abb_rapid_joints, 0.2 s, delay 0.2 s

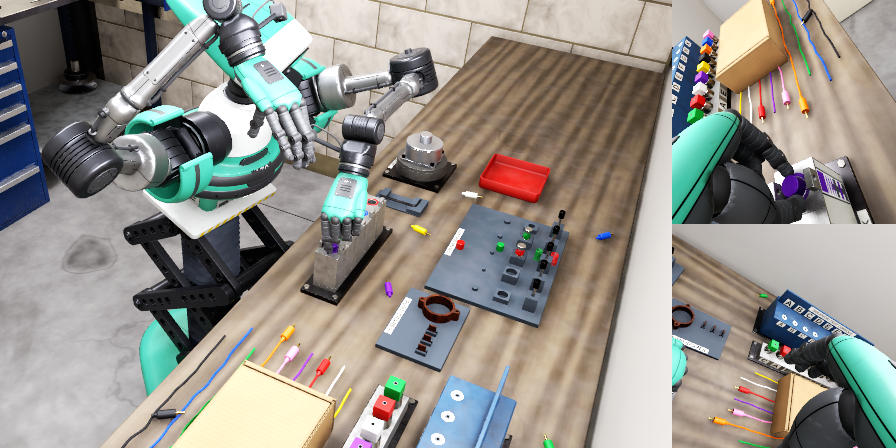R joints 153 58 -80 98 -80 109 -138, 430 -253 1239, 0 0 -100, 100 0 0, 96, tips 15 -12 123, 21 106 124, 4 106 125, -13 107 122, -28 104 102. L joints 130 20 -96 100 106 -53 13, 456 -127 988, 0 0 -100, -37 93 0, 10, tips 15 -28 124, 16 -61 126, 7 -45 63, -10 -43 56, -22 -42 51. Torso joints 151. Base. Camera 1051 -952 1744, -48 67 -57, 78 62 7
T_ROB_R: MoveAbsJ [153.1,58.2,-79.6,98.4,-80.5,109.1,-137.7], vmax, fine, tool0;
T_ROB_R: g_MoveTo 96.0;
T_ROB_R: Set_thumb [15.0,-12.0,123.1];
T_ROB_R: Set_index [21.1,105.6,124.2];
T_ROB_R: Set_middle [4.0,106.3,125.3];
T_ROB_R: Set_ring [-12.5,106.7,121.6];
T_ROB_R: Set_little [-28.1,104.4,102.2];
T_ROB_L: MoveAbsJ [129.7,19.7,-95.7,99.7,106.1,-52.9,13.2], vmax, fine, tool0;
T_ROB_L: g_MoveTo 9.6;
T_ROB_L: Set_thumb [14.9,-28.4,124.3];
T_ROB_L: Set_index [16.1,-61.5,125.7];
T_ROB_L: Set_middle [6.7,-44.5,63.0];
T_ROB_L: Set_ring [-9.9,-43.3,55.5];
T_ROB_L: Set_little [-21.9,-41.9,50.6];
Set_torso [151.2];
Set_base [0.0,0.0,0.0];

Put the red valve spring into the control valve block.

T_ROB_R: Set_thumb [14.9,-12.0,123.1];
T_ROB_L: g_MoveTo 16.7;
T_ROB_L: Set_thumb [14.9,-24.6,124.3];
T_ROB_L: Set_index [15.1,-68.5,125.7];
T_ROB_L: Set_middle [6.7,-43.5,70.4];
T_ROB_L: Set_ring [-9.9,-41.1,61.8];
T_ROB_L: Set_little [-20.9,-39.7,55.8];
Set_base [0.0,0.2,0.0];
